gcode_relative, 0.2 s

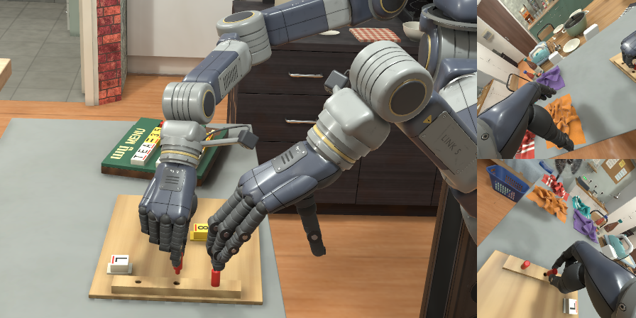R 509 269 71, 0 2 -100, 32 95 2, 2, tips 15 34 124, 17 58 126, 6 44 67, -9 40 59, -21 40 54. L 428 549 249, 0 0 -100, -100 0 0, 96, tips 15 12 123, 21 -106 124, 4 -106 125, -13 -107 122, -28 -104 102. Base. Camera 596 1319 716, -15 -90 -41, -99 14 5

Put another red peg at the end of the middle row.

T1 G91 G1 X-2.6 Y-20.2 Z23.8 A0.0 B-0.1 C3.1 S0.0
T1 M100 (middle) 0.0 0.1 -1.4
T1 M100 (ring) 0.0 0.4 -1.0
T1 M100 (little) 0.0 0.4 -1.0
